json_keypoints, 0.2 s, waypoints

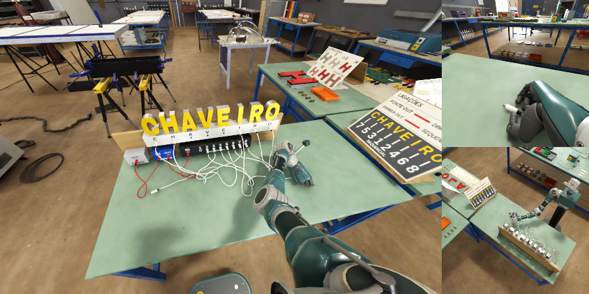R 451 -537 -1, 3 -59 -81, -100 -4 -1, 10, tips 17 29 106, 18 65 108, 6 43 74, -10 40 66, -21 39 59. Base. Head -11 46. Camera 133 -20 666, 68 -14 -72, -20 -98 0
{"arm": {"points": [447.2, -467.1, 96.5, 466.1, -536.9, -0.5, 435.9, -538.0, -0.8], "thumb": [17.2, 29.0, 106.4], "index": [17.5, 65.2, 108.1], "middle": [6.0, 43.3, 73.9], "ring": [-9.6, 39.9, 65.6], "little": [-21.2, 38.8, 59.4]}, "base": [0.0, 0.0, 0.000], "head": [-0.200, 0.799]}

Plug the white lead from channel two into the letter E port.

{"arm": {"points": [447.3, -466.9, 95.6, 463.4, -537.0, -1.2, 439.1, -537.8, -1.5], "thumb": [17.2, 34.0, 106.4], "index": [17.5, 60.2, 108.1], "middle": [5.9, 43.5, 73.6], "ring": [-9.6, 39.9, 65.7], "little": [-21.2, 38.9, 59.4]}, "head": [-0.199, 0.799]}
